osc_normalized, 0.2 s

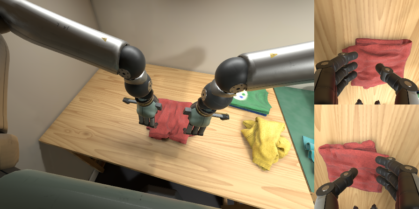R 433 -76 104, 18 11 -98, -98 -9 -19, 36, tips 0 -27 145, 23 26 147, 0 27 147, -23 27 147. L 439 84 105, 18 -12 -97, 97 -16 20, 36, tips 0 27 145, 23 -26 147, 0 -26 146, -23 -26 146. Base. Head 10 52. Camera 129 13 600, 60 11 -79, 17 -99 0

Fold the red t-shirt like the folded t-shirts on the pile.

[-0.165, 0.067, -0.058, -0.022, -0.160, 0.085, 0.49, 0.000, 0.000, 0.000, 0.000, 0.000, 0.000, 0.000, -0.007, 0.000, 0.000, -0.007, 0.000, -0.168, -0.023, -0.057, 0.016, -0.160, -0.096, 0.50, 0.000, 0.000, 0.000, 0.000, 0.000, 0.000, 0.000, 0.006, 0.000, 0.000, 0.000, 0.000, 0.000, 0.000, 0.000, 0.000, 0.000]
